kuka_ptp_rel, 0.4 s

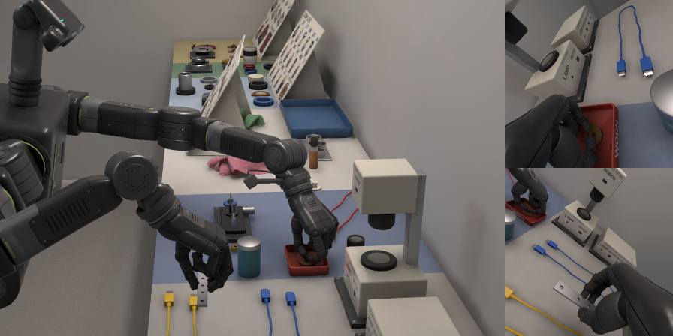R joints 119 99 -86 119 -96 77 -158, 405 -455 127, -1 0 -100, 100 -3 -1, 10, tips 15 34 124, 23 59 125, 6 59 125, -10 38 58, -22 41 51. L joints 95 -14 -82 34 89 -55 -15, 629 -192 8, 0 0 -100, -50 87 -1, 1, tips 18 -34 106, 19 -55 108, 7 -45 65, -10 -42 58, -22 -41 52. Torso joints 174. Base. Camera 381 -1491 733, 9 93 -37, 99 -10 0

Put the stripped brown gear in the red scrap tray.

R: GRIP(0.0)
L: PTP_REL {A1 0.10, A2 -0.25, A3 0.27, A4 -0.57, A5 0.23, A6 -0.22, A7 -0.69}
L: GRIP(4.7)
L: SET_thumb({thumb_x 0.1, thumb_y 5.3, thumb_z 1.3})
L: SET_index({index_x -0.6, index_y -5.6, index_z 1.0})
L: SET_ring({ring_x 0.0, ring_y 0.0, ring_z -0.9})
